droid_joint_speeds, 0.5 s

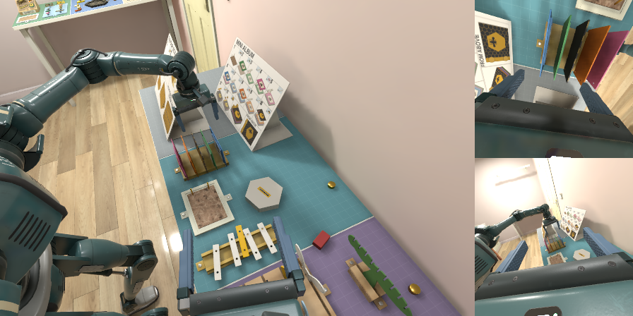R joints 46 50 3 91 -54 84 -37, 468 -288 391, 26 96 -7, 96 -27 -5, 110. L joints 97 42 -93 81 -87 90 -52, 548 246 147, 6 -1 -100, -100 2 -6, 110. Torso joints 358. Base. Camera 434 -433 711, 22 62 -75, 91 -40 -7

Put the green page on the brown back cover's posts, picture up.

[0.00, -0.25, -0.16, 0.08, -0.06, 0.12, -0.48, 0.27, -0.05, 0.04, -0.02, 0.06, -0.04, -0.06, 0.02, 0.54, 0.000, 0.000, 0.000, 0.000]
